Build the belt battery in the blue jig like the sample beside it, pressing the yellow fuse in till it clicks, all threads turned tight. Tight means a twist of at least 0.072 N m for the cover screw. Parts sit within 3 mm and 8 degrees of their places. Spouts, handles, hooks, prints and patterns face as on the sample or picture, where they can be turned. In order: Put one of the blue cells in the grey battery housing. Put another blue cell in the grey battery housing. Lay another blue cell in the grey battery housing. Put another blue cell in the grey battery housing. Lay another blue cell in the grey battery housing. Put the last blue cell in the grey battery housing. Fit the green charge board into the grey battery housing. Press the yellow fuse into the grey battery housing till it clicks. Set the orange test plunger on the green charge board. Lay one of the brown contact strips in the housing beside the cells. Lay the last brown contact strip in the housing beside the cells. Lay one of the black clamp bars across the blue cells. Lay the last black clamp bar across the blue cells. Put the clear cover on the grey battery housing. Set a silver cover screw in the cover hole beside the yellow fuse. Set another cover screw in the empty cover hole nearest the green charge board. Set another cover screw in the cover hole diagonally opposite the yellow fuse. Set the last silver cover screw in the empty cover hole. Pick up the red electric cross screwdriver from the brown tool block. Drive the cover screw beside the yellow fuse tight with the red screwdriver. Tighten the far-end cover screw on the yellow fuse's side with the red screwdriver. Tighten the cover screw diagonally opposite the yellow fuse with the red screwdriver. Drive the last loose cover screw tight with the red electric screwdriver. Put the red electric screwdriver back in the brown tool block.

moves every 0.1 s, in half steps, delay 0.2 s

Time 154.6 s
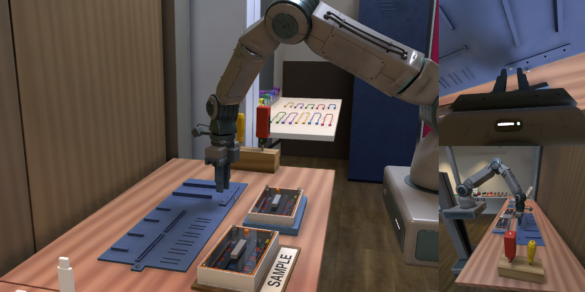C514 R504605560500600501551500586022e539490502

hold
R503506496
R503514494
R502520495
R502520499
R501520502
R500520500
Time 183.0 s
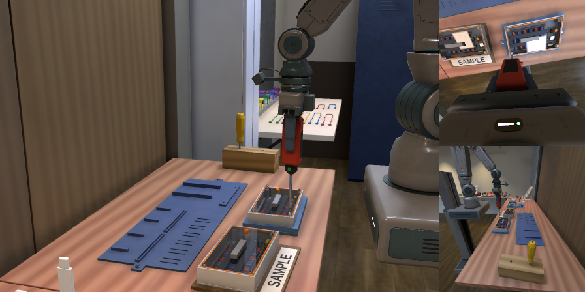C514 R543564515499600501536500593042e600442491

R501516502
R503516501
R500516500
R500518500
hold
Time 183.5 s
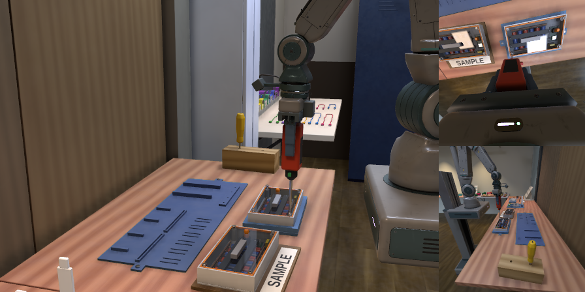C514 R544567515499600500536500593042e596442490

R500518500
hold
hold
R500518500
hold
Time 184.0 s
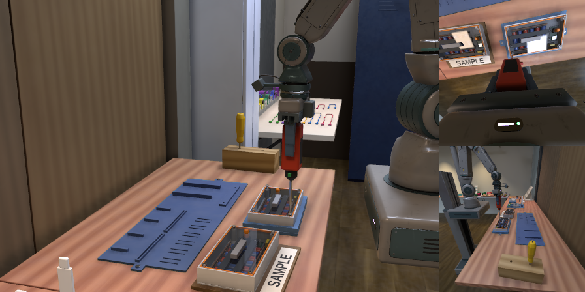C514 R543567515500600500536500593042e596443490

R502518499
hold
R500518500
hold
R500518500
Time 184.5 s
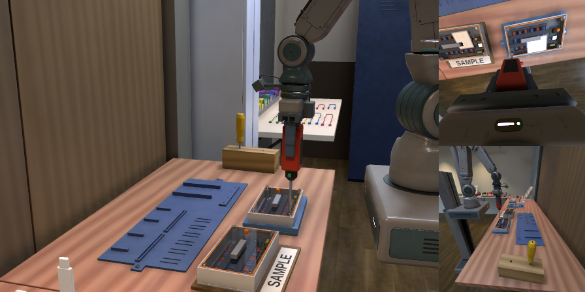C514 R543568515500600500536500593042e596443490

hold
hold
R502518499
R502518499
hold
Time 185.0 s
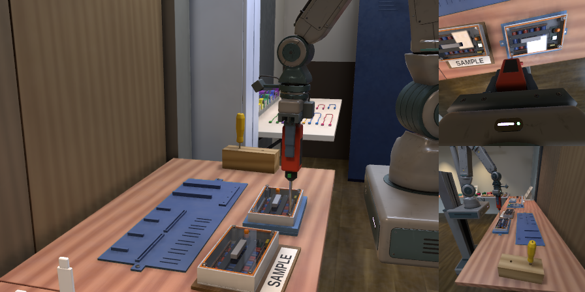C514 R543568515500600500536500593042e596443490

R500518500
hold
hold
R500518500
hold
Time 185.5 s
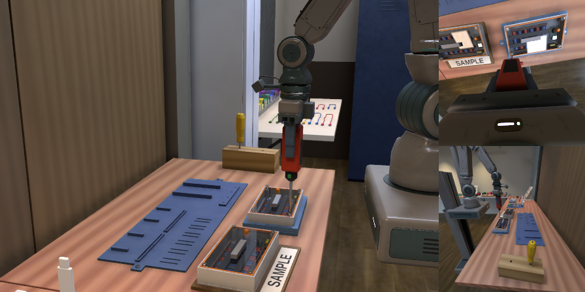C514 R543568515500600500536500593042e595443490

hold
R502518499
R500516500500502500500
hold
hold
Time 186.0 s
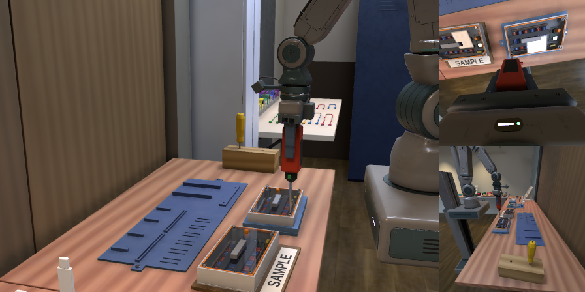C514 R543568515500600500536500593042e595443490

hold
R502516499
hold
hold
hold
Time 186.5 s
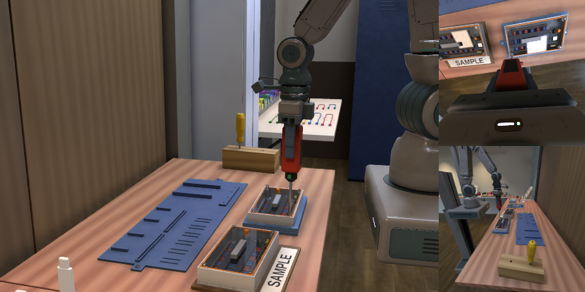C514 R543568515500600500535500594042e595443490

hold
hold
hold
hold
hold
hold
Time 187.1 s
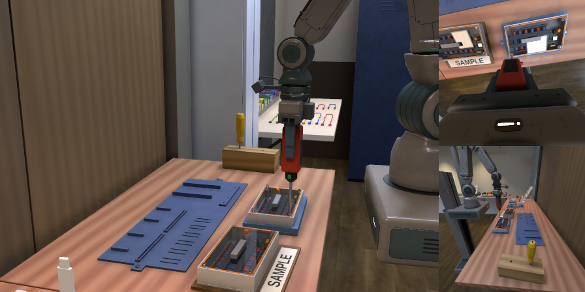C514 R543568515500600500535500593042e595443490

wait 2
R500510500500498500500
R500502500500494500500
R502498499500492500500
R502494499500492500500
R500482500
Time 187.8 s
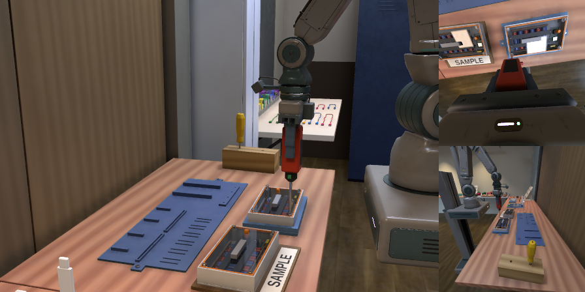C514 R543568515500600500534500594042e595443490

R500476500
R500482500
hold
hold
hold
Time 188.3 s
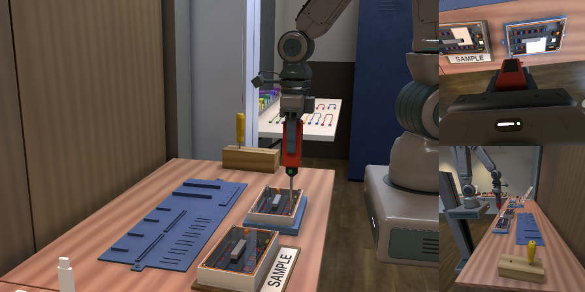C514 R544565515500600500531500595042e599442491

R497488502
R487476505500502500500
R459476513500504500500
R431484520500506500500
R415498524500506500500
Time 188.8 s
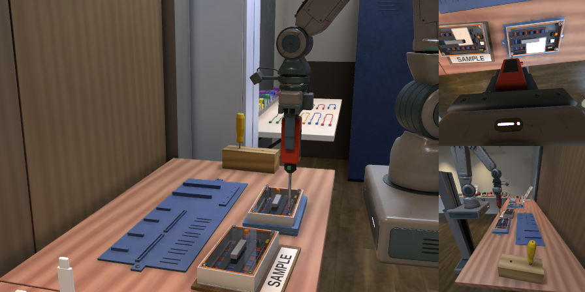C514 R541561516500600500531500595042e598442491

R420508524500506500500e413520484
R443514518501506502500
R470516508
R491510505
hold
